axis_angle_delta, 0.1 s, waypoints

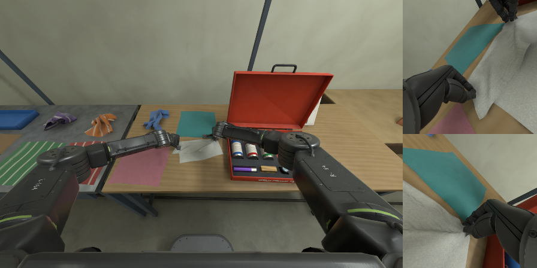R 639 -76 18, 0 0 -100, 100 3 0, 0, tips 12 34 104, 19 42 105, 4 41 105, -11 38 102, -24 40 92. L 586 142 13, 0 0 -100, -97 25 0, 0, tips 11 -36 104, 15 -42 105, 5 -37 56, -8 -33 51, -18 -33 46. Base. Head 0 49. Camera 133 1 642, 66 0 -75, 0 -100 0

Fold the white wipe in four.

right position: 0.0 0.0 -0.1; rotation: 0.48 -0.69 -0.55 0.6; thumb: 0.6 3.5 -2.1; index: -0.4 -2.1 -1.1; middle: 0.1 -0.9 -0.5; ring: 0.0 0.1 0.0; little: 0.0 0.1 0.0
left position: 0.0 0.0 0.5; thumb: 0.3 -1.0 -0.4; index: 0.1 1.0 -0.4; middle: 0.0 0.0 -0.1; ring: 0.0 0.0 -0.1; little: 0.0 0.0 -0.1
base: 0.0 0.0 0.1
head: 0.1 -0.1
